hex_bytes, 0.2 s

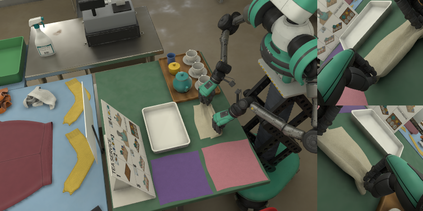R 172 1241 1151, 0 100 -1, -88 0 -47, 0, tips 15 34 123, 23 46 124, 4 46 124, -13 46 122, -28 49 110. L 215 1241 977, -1 100 -1, 100 1 -4, 0, tips 15 -35 124, 22 -47 124, 4 -46 125, -12 -47 122, -28 -49 110. Base. Camera 1282, -5 73 68, 100 7 0

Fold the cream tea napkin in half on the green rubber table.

820782853800800800FFF80080080080080080080080080080080080080080080082387A851800800800FFF800800800800800800800800800800800800800800800800800800
